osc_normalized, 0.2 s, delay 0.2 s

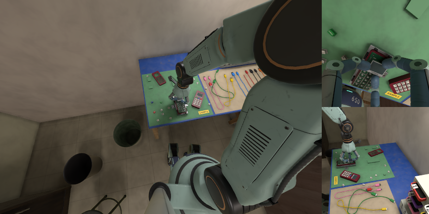R 354 116 33, -1 -2 -100, 23 -97 2, 29, tips 0 -20 131, 21 11 133, -21 11 132. Base. Camera 35 213 619, 41 2 -91, 5 -100 0

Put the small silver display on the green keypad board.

[0.000, 0.000, -0.016, -0.005, 0.002, -0.001, 0.80, 0.000, 0.015, -0.005, 0.013, -0.012, 0.002, -0.013, -0.022, 0.001, 0.000, 0.000, 0.000]
